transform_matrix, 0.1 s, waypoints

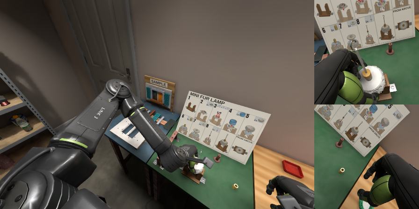R 360 -250 166, -1 1 -100, 100 6 -1, 14, tips 15 26 124, 15 67 126, 6 44 74, -10 40 66, -21 39 59. L 394 -7 105, 4 -40 -91, -100 -8 -1, 41, tips 15 -9 124, 15 -86 125, 6 -43 74, -10 -40 66, -21 -39 60. Base. Camera 99 38 631, 71 37 -61, 46 -89 0
right matrix: -0.065 0.998 -0.008 0.360 0.998 0.065 0.006 -0.250 0.006 -0.007 -1.000 0.166; gripper: 0.014; thumb: 0.015 0.026 0.124; index: 0.015 0.067 0.126; middle: 0.006 0.044 0.074; ring: -0.010 0.040 0.066; little: -0.021 0.039 0.059
left matrix: 0.071 -0.997 0.039 0.394 -0.912 -0.081 -0.403 -0.007 0.405 -0.007 -0.914 0.105; gripper: 0.041; thumb: 0.015 -0.009 0.124; index: 0.015 -0.086 0.125; middle: 0.006 -0.043 0.074; ring: -0.010 -0.040 0.066; little: -0.021 -0.039 0.060
base: 0.000 0.000 0.000

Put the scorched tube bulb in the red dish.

right matrix: -0.065 0.998 -0.007 0.360 0.998 0.065 0.005 -0.251 0.005 -0.007 -1.000 0.166; index: 0.014 0.068 0.126; little: -0.021 0.039 0.060
left matrix: 0.069 -0.997 0.038 0.393 -0.912 -0.078 -0.402 -0.007 0.404 -0.007 -0.915 0.105; gripper: 0.034; thumb: 0.015 -0.014 0.124; index: 0.015 -0.081 0.125
